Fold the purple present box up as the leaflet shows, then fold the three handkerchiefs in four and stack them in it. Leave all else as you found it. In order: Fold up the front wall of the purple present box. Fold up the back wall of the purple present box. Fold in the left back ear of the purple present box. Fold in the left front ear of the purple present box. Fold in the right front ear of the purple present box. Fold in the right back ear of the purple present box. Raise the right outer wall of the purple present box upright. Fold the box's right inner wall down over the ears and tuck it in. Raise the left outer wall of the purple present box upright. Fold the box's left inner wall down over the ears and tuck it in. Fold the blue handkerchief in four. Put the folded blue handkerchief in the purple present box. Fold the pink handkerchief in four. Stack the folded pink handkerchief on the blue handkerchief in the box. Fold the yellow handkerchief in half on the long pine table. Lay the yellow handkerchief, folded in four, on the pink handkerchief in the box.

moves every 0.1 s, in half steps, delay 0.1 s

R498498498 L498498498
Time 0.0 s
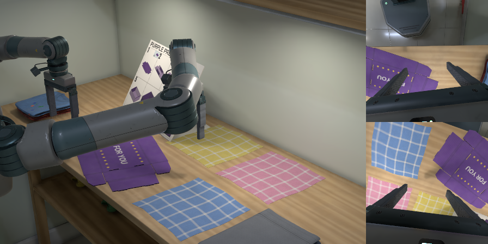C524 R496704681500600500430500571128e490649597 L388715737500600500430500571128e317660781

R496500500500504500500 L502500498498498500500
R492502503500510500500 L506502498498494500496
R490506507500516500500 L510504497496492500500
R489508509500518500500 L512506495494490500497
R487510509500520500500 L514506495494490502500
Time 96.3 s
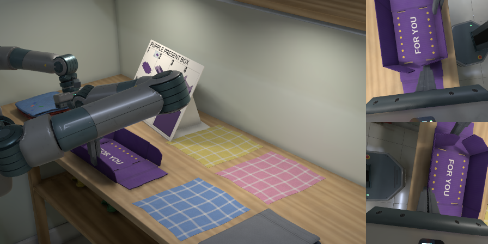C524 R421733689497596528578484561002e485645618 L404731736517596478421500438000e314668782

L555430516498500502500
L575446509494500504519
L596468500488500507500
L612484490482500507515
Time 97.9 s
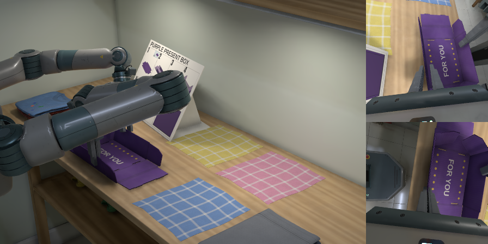C524 R421733689497596528578484561002e485644619 L443727733506588453424474441020e354672768

L494540494
hold
hold
L498500498500500500492
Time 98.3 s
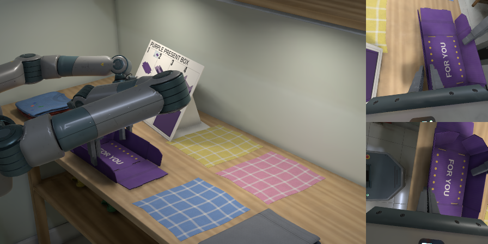C524 R421733689497596528578484561002e485644618 L443734732505588452424473441020e354676768

hold
L498498500500500500495
hold
L498498500500500500497
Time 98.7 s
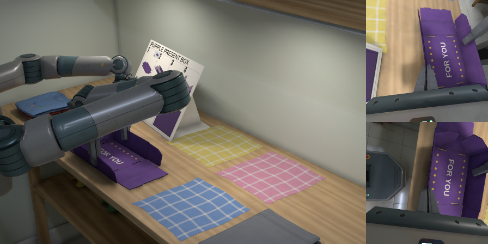C524 R421733689497596528578484561002e485644619 L443734732505588452424472441003e354676768

hold
hold
hold
R496496494502500498519
R495492490506500496523
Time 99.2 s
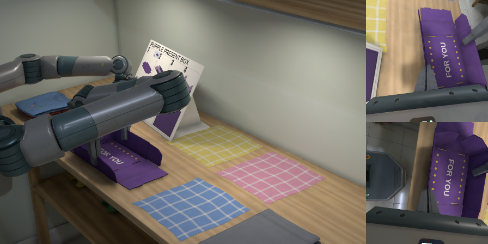C524 R421733689497596528578484561002e485644619 L443734732505588452424472441002e354676768

R493486486506500494500
R497478484506500494500 L498498498
R499466480
R505456478502500500500
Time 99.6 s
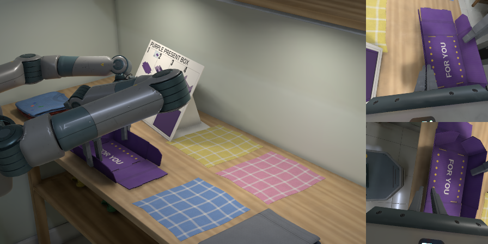C524 R421732687500595530577481561025e485643618 L443734732505588452424472441002e354676768

R508448471
R514446463500500506495
R517462449495500510500e510486415
R516478437489500517490e516504405
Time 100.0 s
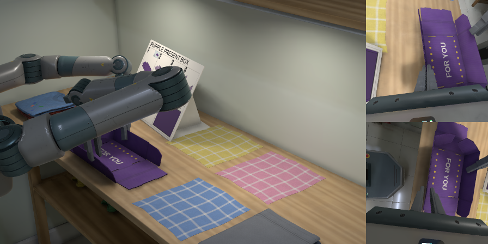C524 R422724682499595531577481560020e486639611 L442734732505588452424472441002e354676768

R515498427486500523500e517524399
R515508423484498527500e517536395
R513516431486500523500
R512520445489500517491
